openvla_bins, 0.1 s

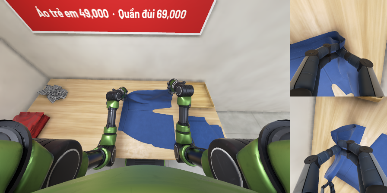R 199 -57 783, 0 18 98, 37 91 -17, 0, tips 0 -6 141, 12 7 143, -12 6 144. L -181 2 880, 0 29 96, 40 -88 26, 0, tips 0 6 141, 12 -7 144, -12 -6 144. Base. Head 0 57. Camera 1649, 0 -54 -84

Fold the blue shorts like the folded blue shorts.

128 125 130 128 128 128 0 128 128 128 128 128 128 128 128 128 128 125 130 129 128 128 0 128 128 128 128 128 128 128 128 128 124 128 128 128 128
